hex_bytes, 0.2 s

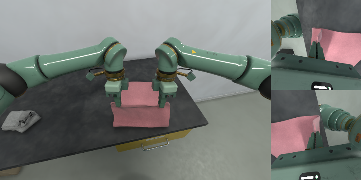R 108 395 270, 0 97 -26, 11 -25 -96, 4. L -70 394 274, 1 97 -24, 10 24 97, 3. Base. Head 0 49. Camera 1364, 0 75 66, 100 0 0

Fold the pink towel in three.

82F6A29576CA7EF7FFFFF82F9639629377DC808FFF800800800800800
